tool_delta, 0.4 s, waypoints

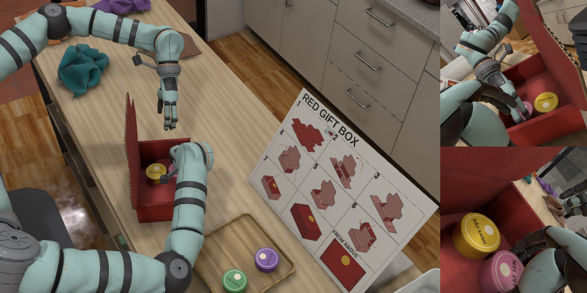R -109 1022 854, -4 99 10, -35 -10 93, 52, tips 13 6 104, 18 71 105, 3 71 105. L -148 924 953, -20 96 -17, -37 9 92, 62, tips 12 -2 104, 18 -76 105, 4 -76 105. Base. Camera 1897, 0 74 68, 100 0 0

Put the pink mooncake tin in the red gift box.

R500500500500500500510t500494500i500507500m500507500 L500500500t500499500i500500500m500500500 B500500500
